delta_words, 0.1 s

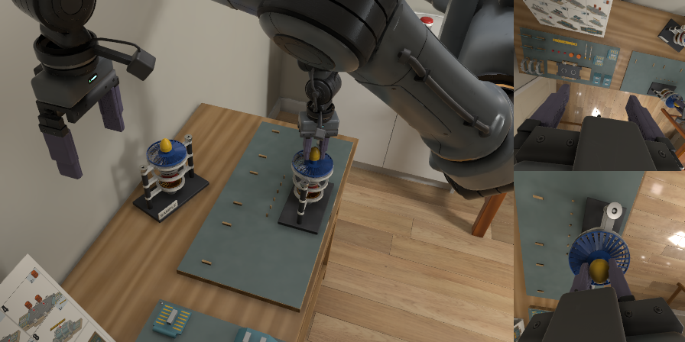R 175 824 967, 0 100 0, 100 0 9, 31. L -210 417 499, 0 100 0, 32 0 95, 94. Base. Camera 1042, 2 68 73, 100 -3 0

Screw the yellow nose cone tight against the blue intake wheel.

R left 1 cw 26 close 5 L right 0 B500500500
